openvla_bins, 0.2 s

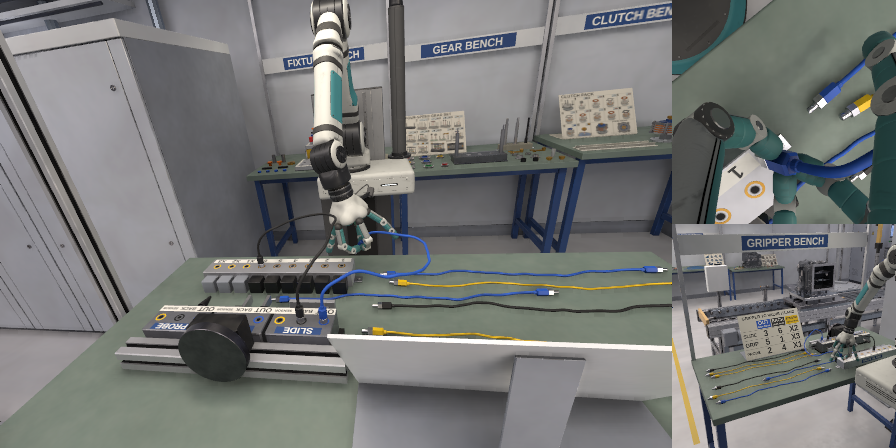R 68 64 807, 34 87 35, -16 42 -90, 12, tips 0 -16 133, 90 -29 145, 8 10 132, -7 11 132, -98 -32 141. Base. Camera 473, -11 -91 -41

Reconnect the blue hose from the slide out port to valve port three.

124 108 139 128 134 128 0 128 126 130 127 128 128 130 130 130 126 130 130 128 128 128 128 128 128
